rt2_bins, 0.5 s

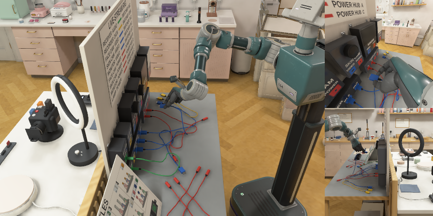R 628 -146 211, 58 -20 -79, -33 -95 0, 6, tips 16 32 124, 15 62 126, 7 45 63, -10 43 56, -21 42 51. Base. Camera 950 898 972, -23 -78 -58, -95 30 -3

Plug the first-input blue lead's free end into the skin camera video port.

0 167 106 102 127 127 117 255 128 135 125 129 122 125 128 128 128 128 128 128 128 128 128 128 128 128
